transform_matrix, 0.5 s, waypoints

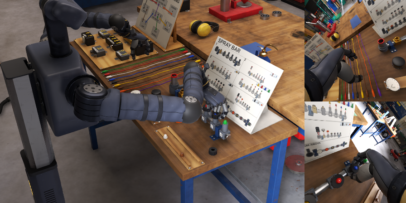R 619 -147 952, 0 0 -100, 55 -84 0, 31, tips 13 22 125, 24 68 125, 5 68 126, -10 42 56, -22 42 51. L 496 328 1061, 0 0 -100, -98 -18 0, 60, tips 15 -9 124, 24 -84 125, 6 -85 126, -10 -40 66, -21 -39 60. Base. Camera -232 -1348 1985, 35 76 -55, 89 -45 -5
right matrix: 0.836 0.549 0.000 0.619 0.549 -0.836 0.001 -0.147 0.001 0.000 -1.000 0.952; gripper: 0.031; thumb: 0.013 0.022 0.125; index: 0.024 0.068 0.125; middle: 0.005 0.068 0.126; ring: -0.010 0.042 0.056; little: -0.022 0.042 0.051
left matrix: 0.182 -0.983 0.003 0.496 -0.983 -0.182 -0.001 0.328 0.002 -0.002 -1.000 1.061; gripper: 0.060; thumb: 0.015 -0.009 0.124; index: 0.024 -0.084 0.125; middle: 0.006 -0.085 0.126; ring: -0.010 -0.040 0.066; little: -0.021 -0.039 0.060
base: 0.000 0.000 0.000

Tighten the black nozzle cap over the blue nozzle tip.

right matrix: -0.095 0.995 -0.007 0.618 0.995 0.095 0.002 -0.147 0.003 -0.007 -1.000 0.951; gripper: 0.035; thumb: 0.014 0.021 0.125; index: 0.024 0.071 0.125; middle: 0.005 0.071 0.126; ring: -0.010 0.041 0.061; little: -0.022 0.040 0.055
left matrix: 0.183 -0.983 0.003 0.496 -0.983 -0.183 -0.001 0.327 0.001 -0.003 -1.000 1.062; middle: 0.006 -0.085 0.125; little: -0.022 -0.039 0.059
